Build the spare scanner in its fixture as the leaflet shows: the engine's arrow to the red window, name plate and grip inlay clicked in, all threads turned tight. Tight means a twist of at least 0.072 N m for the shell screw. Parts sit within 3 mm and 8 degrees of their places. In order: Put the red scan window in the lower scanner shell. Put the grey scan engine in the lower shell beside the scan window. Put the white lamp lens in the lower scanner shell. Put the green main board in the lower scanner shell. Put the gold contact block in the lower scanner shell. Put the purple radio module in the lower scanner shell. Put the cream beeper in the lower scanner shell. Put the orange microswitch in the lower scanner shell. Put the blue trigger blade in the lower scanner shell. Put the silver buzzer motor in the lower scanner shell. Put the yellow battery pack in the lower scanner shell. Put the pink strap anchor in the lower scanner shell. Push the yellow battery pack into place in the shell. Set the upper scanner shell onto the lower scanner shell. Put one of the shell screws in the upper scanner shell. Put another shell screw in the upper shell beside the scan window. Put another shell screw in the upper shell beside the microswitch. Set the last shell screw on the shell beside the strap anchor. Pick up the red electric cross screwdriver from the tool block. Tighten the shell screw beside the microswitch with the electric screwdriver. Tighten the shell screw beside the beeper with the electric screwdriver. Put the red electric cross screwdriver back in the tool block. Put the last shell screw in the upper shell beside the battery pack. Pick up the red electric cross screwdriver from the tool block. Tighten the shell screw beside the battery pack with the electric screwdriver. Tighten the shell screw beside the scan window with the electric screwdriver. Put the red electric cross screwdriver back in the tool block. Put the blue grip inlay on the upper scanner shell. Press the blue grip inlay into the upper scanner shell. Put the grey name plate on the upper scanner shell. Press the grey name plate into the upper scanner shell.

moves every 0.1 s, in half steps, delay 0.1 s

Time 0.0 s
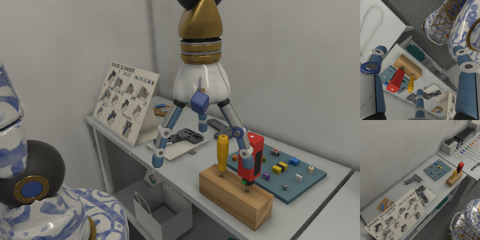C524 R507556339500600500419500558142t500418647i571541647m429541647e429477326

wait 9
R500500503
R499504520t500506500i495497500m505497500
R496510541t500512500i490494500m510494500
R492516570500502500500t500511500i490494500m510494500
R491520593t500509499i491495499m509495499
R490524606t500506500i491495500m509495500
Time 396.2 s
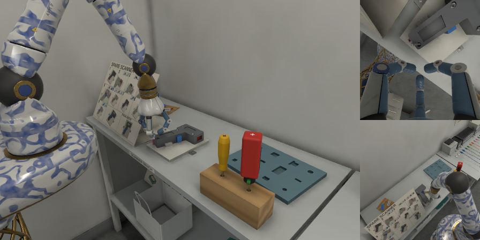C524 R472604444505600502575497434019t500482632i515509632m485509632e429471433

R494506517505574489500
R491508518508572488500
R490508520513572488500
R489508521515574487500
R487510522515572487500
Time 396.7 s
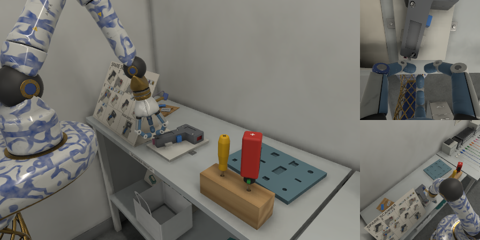C524 R471605449517599503514500401019t500482632i515509632m485509632e422472440

R484512523515568487500
R486510520513558488500
R489506517511546492500
R494504513507532495500
R496504507504518497500
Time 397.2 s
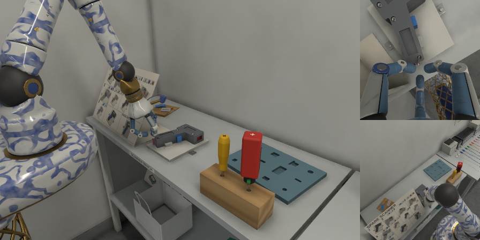C524 R468608454528596502461513409019t500482632i515509632m485509632e417474446

R498502504501508498500
hold
hold
hold
hold
R504502502500504500500
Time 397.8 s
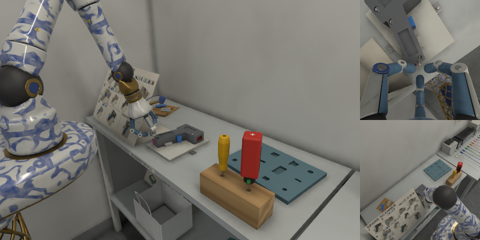C524 R468608455530596501456515411019t500482632i515509632m485509632e416475448

R508506502502508501500
R510508503502508501500
R511510501500506500500
R508512502
R506512501500502500500
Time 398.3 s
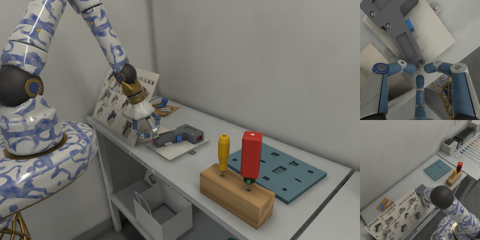C524 R470610455529596500451515414019t500482632i515509632m485509632e417477450

R504512500
R502510501
R502506501
hold
hold
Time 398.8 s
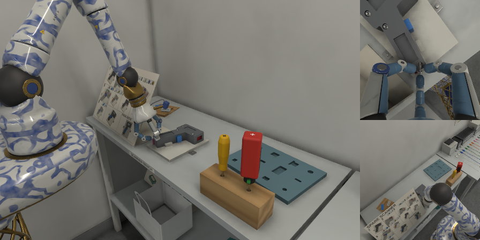C524 R471613455529596499450515415019t500482632i515509632m485509632e421478450

R500498500
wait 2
Rt500503500i498499500m502499500
Rt500505500i496498500m504498500
hold
Rt500504500i496497500m504497500
Rt500504500i496497500m504497500
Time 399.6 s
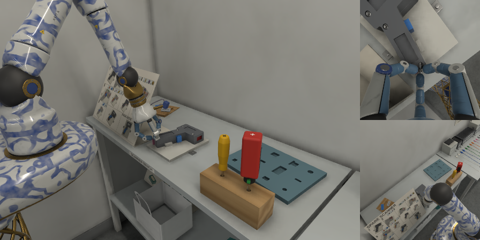C524 R471613455529596500450515414012t500487632i512507632m488507632e421478450

Rt500504500i496497500m504497500
Rt500504500i496498500m504498500
Rt500504500i495498500m504498500
Rt500500501i499500499m501500499
Rt500501499i497498497m503498497
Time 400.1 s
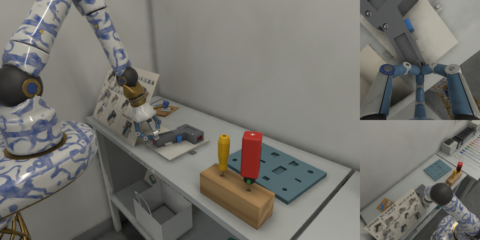C524 R471613455529596500450515414002t500492632i508505633m492505633e421478450

Rt500502498i496497496m505497496
R501496498t500502498m504498497
R502492501
R504490502t500502499
R507490504t500501501i500500501m500500502
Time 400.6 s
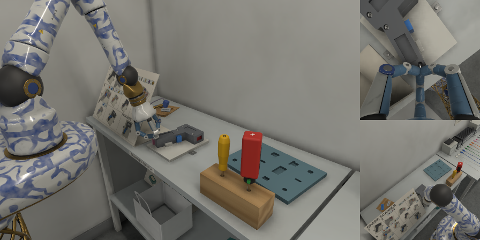C524 R471612455529596500450515414000t500492631i506503631m494503630e420478450

R513488504t500503502i498499502m502499502
R517488506t500504501
R519490507t500501499i498499499m501499499
R520494505t500505496i494496495m506496496
R513496504i493496495
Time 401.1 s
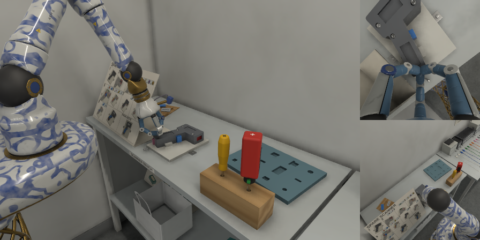C524 R475609457529596500450515415000t500492634i507504634m494504633e415479454

Rt500504498i495497497m504497498
R500500500
hold
hold
R497498496500498500500i496497497
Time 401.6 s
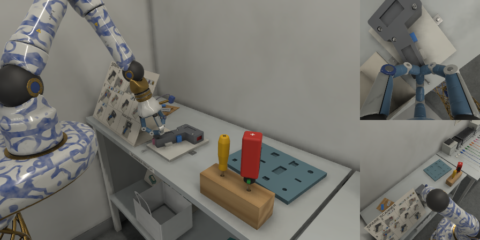C524 R476609457529596500450515414000t500492634i506504634m494503633e415480455

R492498494501494503500t500500498i499499498m500499498
R484498487502490505500t500495499i505502499m495503499
R479498480503484508500t500491499i509504499m491505499
R470498474503478513500t500492500i508505500
R465502471502474514500t500495500i505503500
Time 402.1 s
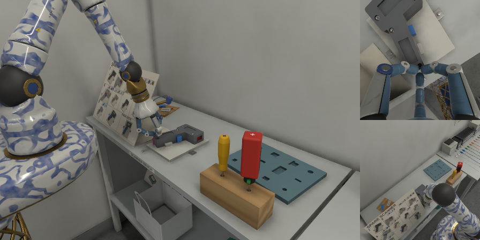C524 R471608453523597504460513409014t500485633i513507633m487507632e421474445

R462510477502472514500
R462516481504472515500
R469526487504472515500
R472532493504474513500
R480532499505480512500
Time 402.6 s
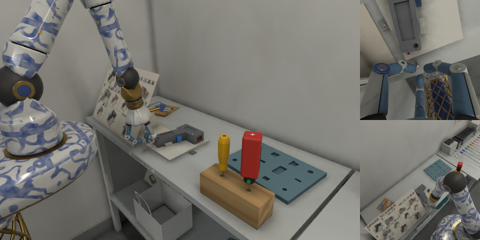C524 R461614449509599510484512402018t500483633i515508633m485508632e435474432

R487528503504484511500
R495520502501490507500
R496512503501494503500
R499506502
hold
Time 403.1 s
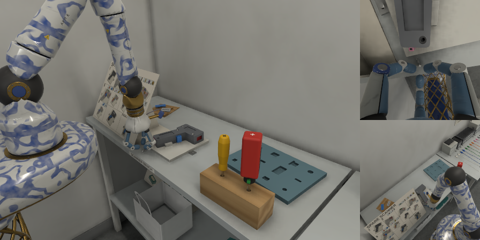C524 R459619449503599512492512401018t500483633i515508633m485508632e442478430

hold
hold
hold
R500506500500498500500
R500512504500496500500
R499514506
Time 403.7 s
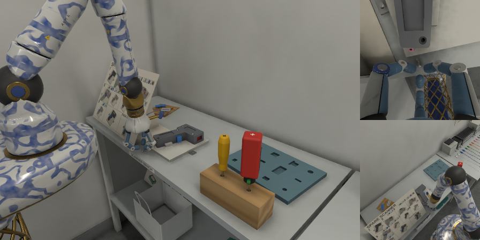C524 R459620450503599512493513401018t500483633i515508633m485508632e443479429

R500514504
R499514502
R499512502
R500510500
R503506499
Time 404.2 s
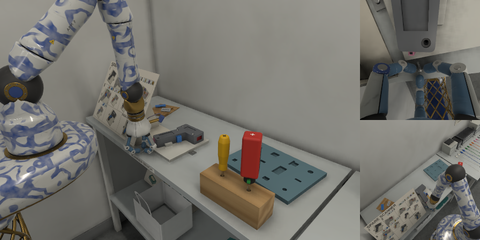C524 R459624451503599512494512401018t500483633i515508633m485508632e450483427

hold
R500500500
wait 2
R500500500t500503500i497499500m502499500
Rt500502499i497499499m502499499
Rt500508496i490495494m509495494
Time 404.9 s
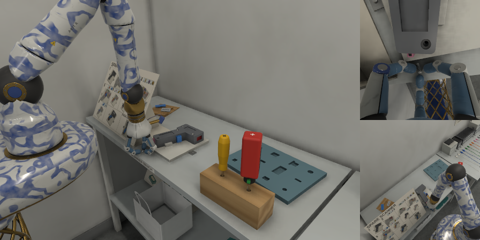C524 R459625451503599512494513401018t500483633i514508633m485508632e451483426

Rt500502500i498499500m503499500
Rt500504498i494496497m506497497
Rt500498502i503501503m498501503
Rt500500501i499499500m501499500
Rt500502500i497498499m503498499
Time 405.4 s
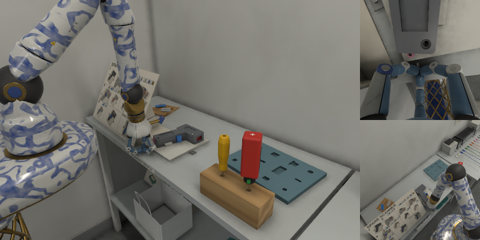C524 R459625451503599512494513401004t500489630i508504630m491505630e451483426

Ri497499499m503499499
R502502496500498500500t500501500m501499500
R502502492500494500500i499500500m500500501
R504502487497492501500t500499501i500500501m499500501
R510502485496488500500i501501501m499501501
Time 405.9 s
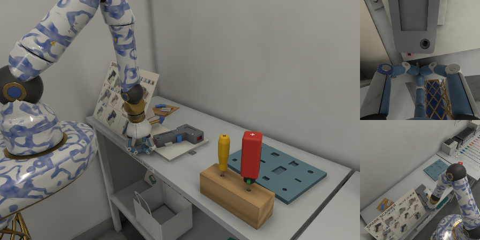C524 R459625449502599512497512401003t500490630i507504631m492505630e450483427

R513502482492482498500
R517502479490478497500m499501501
R518504478490478497500t500500501
R521504475490478497500
R522504473492484498500m499500501
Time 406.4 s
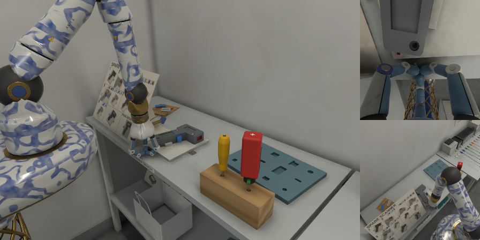C524 R463625445502600507513506401004t500490630i508505632m491506631e445483434

R521504475494488499500t500498502i502501500
R521504475t500498503i501500501
R521504475t500498502i502501500
R518500478498500499500t500498502i502501501m499501501
R515498483t500499501
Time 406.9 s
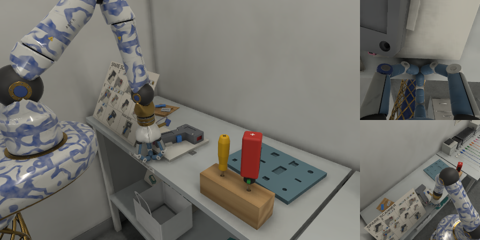C524 R468625438502600503521502402007t500488632i509506632m490505632e446484435

R509500491
hold
hold
Rm499501500
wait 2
R500492500t500495500i505503500m494503500
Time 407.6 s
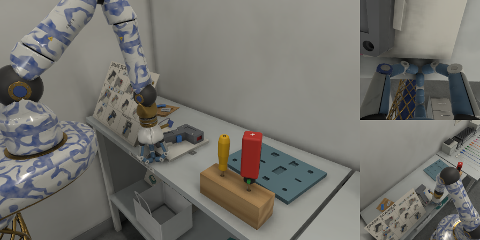C524 R470625435502600502521501402009t500487633i511506633m489506632e447484434

R497486501m493504500
R494482504499502502500i504502500m496502500
R491480504499506502500
R487482509499510502500
R481486511496512503500
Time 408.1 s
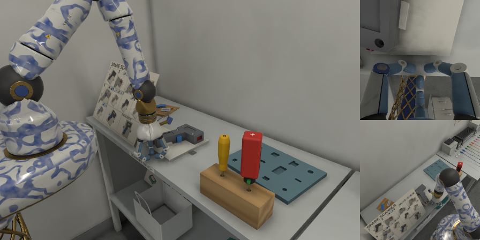C524 R469621436501600502518501402020t500482633i515509633m484509632e441481437

R479490514496510503500
R480496513499510502500
R485500508499508502500
R490500506
R495500506500502500500
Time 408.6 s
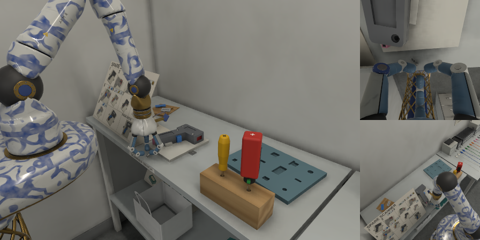C524 R464619439500600500510500400020t500482633i515509633m484509632e437480441

hold
hold
hold
hold
R500500500501484498500t500501499i499499499m501500499
R501502503502468496500t500504498i495497497m504498498
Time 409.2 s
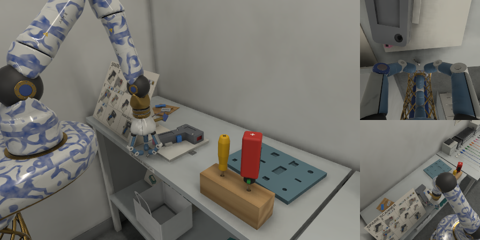C524 R464619440500600500509500400020t500482633i515509633m484509632e436480442

R503502504502462496500t500501499i499499499m501499499
R503504504502460496500t500503499i495498498m504497498
R501506503503460495500t500506497i493496496m507496496
R501506503503460495500i492496495m508495495
R501506503502460496500t500498502i503502503m498501503
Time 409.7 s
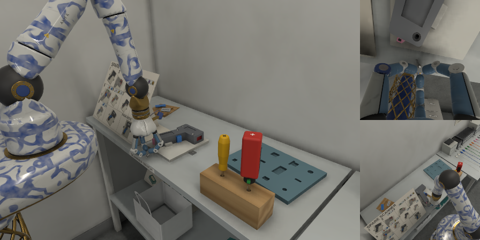C524 R464620441503600502542501409010t500486631i510506630m488507630e440480436

R501510503502464496500
R501510503502474496500t500495503
R499510502501484498500
R499510502501492498500
R500508500i501500500
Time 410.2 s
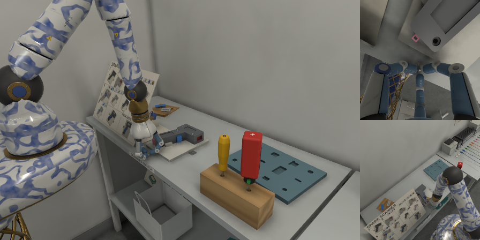C524 R464623442505600504566500425015t500484633i513508633m487507633e446481432

R501506498
R500506500
R500504500
hold
hold
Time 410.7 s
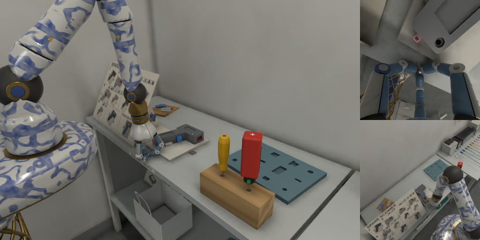C524 R464624441506600505567499425015t500484633i513508632m486508633e447482431

R500502500502510501500t500501500i499500500m502499499
R500502500504520500500t500505497i494497496m507496495
R500502500503516499500t500509494i488494492m513493491
Rt500511493i486492489m514492489
Rt500508496i491494494m509495494
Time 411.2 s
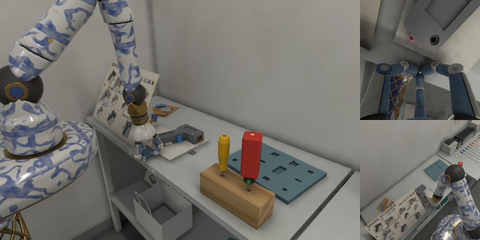C524 R464625441507600506559500419003t500489630i508505629m493504628e448482428

Rt500504499i495497498m505497498
Rt500501500i499499500m501499500
Rt500500501i500499500m500500501
Rt500499501i501500501m499501501
Ri502501501m498501501
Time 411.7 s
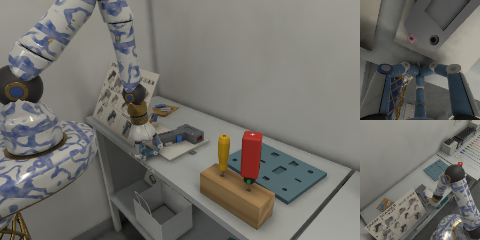C524 R464625442507600506559500419003t500489631i508505630m493504630e448482428

Ri501501501
Rm500499500
Rt500499500i499500499m501499499
Rt500498500i500500499m500500499
Rt500497500i501501499m499501499
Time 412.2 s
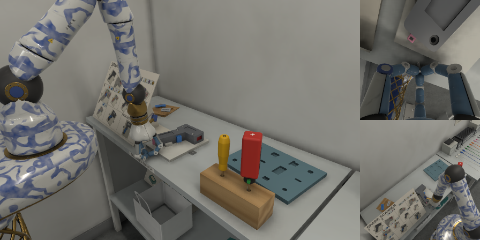C524 R464625442507600506559500419004t500489630i509505630m492504630e448482428

Rm498501500
R500500500499502502500t500498501i502501501m497502501
R500500500499506502500i503501502m497502502
R500500500498510504500t500499501m497502502
R500500500498512504500t500499501i502501502
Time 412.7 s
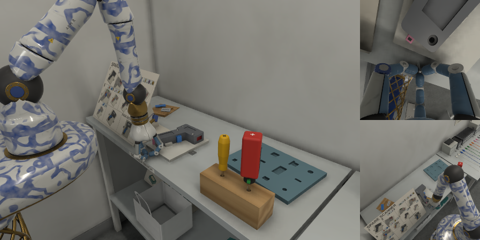C524 R464625441506600505556501417010t500486631i511507631m489506631e448482429

R500502500498512504500t500499501m498501501
Rt500499501i501501501m499501501
Rm499501501
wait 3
R500502500
hold
R499502502m499501501
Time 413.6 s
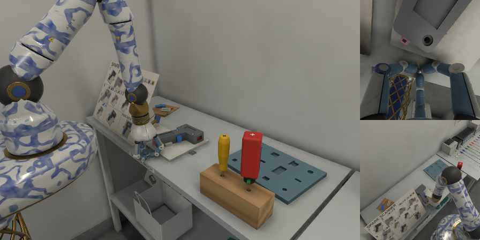C524 R464625441504600504551501414014t500485632i513508632m487507632e447483433

hold
Rm498501502
Rm498500502
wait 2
Rt500505500i496497500m503498501
hold
Rm503497501
Rt500504500i496498500m503497501
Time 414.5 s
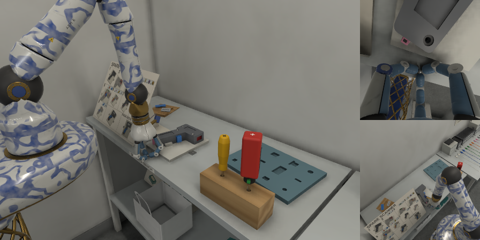C524 R464625442504600504551501414008t500488632i511506633m490507632e447483433

Rt500504500i496498500m503498501
Rt500499500i499500500m499500500
Rt500501498i497498497m502498498
Rt500502497i496498496m504497496
R500498500t500503498
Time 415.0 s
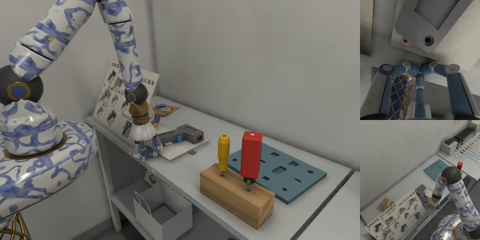C524 R464625442504600504551501414004t500490632i508504632m491505632e447483433

R500490500m504498498
R500490500
R500494500i497498498
hold
hold
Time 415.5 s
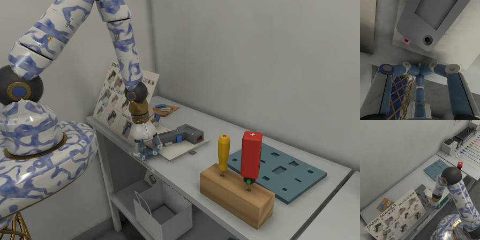C524 R464624442504600504551501414003t500491632i508504632m491505632e445482433

hold
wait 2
R500494500
R503486499i497499498m505498497
R510476498499496502500
R521468499497494501500
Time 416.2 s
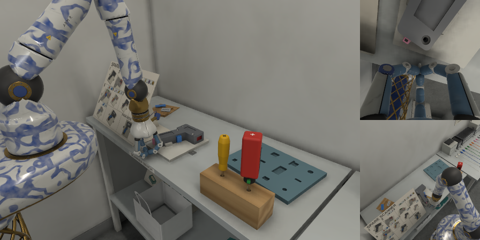C524 R465621441504600504552501415003t500491632i508504632m492505632e442480434

R542466501496488503500
R562468502496482503500
R570472503496482503500
R570478508496482503500
R569482514496482503500
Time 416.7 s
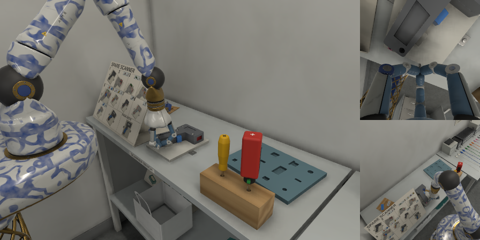C524 R479613442501600502562501422003t500491631i508504632m492505632e438479438

R569484519497482501500
R567484522500480500500
R565486526500480500500
R565492530500480500500
R562496533501482498500t500502500m504497497
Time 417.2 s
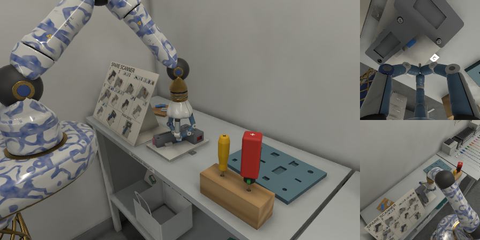C524 R497609448499600499576500435003t500491631i508504632m492505632e443485441

R552500530501486498500
R538502526501490498500
R525502521
R513502513501498498500
hold
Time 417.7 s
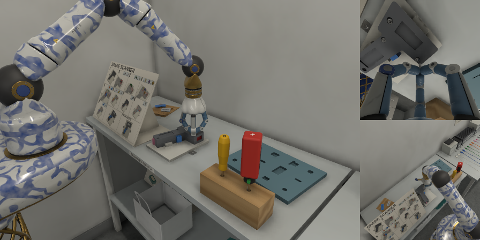C524 R508609455500600499582500443002t500491632i508504632m492505632e448492444

R502500501
hold
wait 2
R500506500502502501500
R500512500
R501512498500502500500
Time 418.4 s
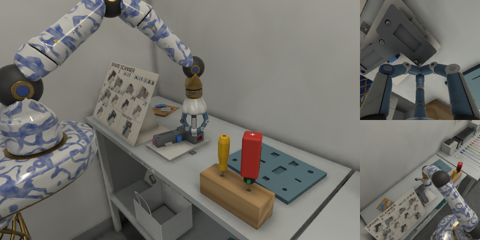C524 R509610455500600500582500442002t500491632i508504632m492505632e449494444

R499510497
R500508500
R500506500
R500504500t500502499i497499499m505497496
R500504500
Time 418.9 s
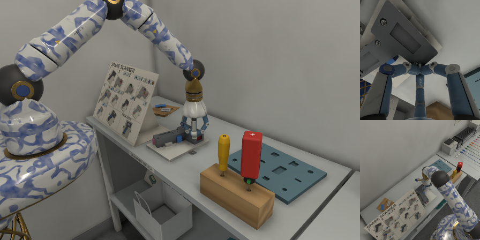C524 R509613455500600500581500442002t500491632i508504632m492505632e450495444

hold
hold
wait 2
R500504500
hold
R499504502t500502499i496497497m503498498
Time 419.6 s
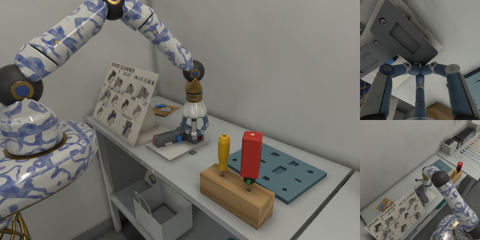C524 R509613455500600500581500442001t500492632i508504632m493504631e450495444

hold
Rt500502499
R500502500i496498498
hold
Rm503498499
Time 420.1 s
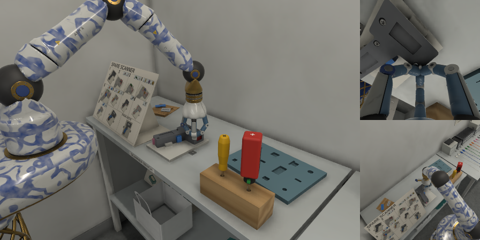C524 R509613455500600500581500442000t500493631i506503631m493504630e450495444

Rt500498502i501501501m498501502
Rt500501500i498499499m501500500
Ri497498498m503499499
hold
hold
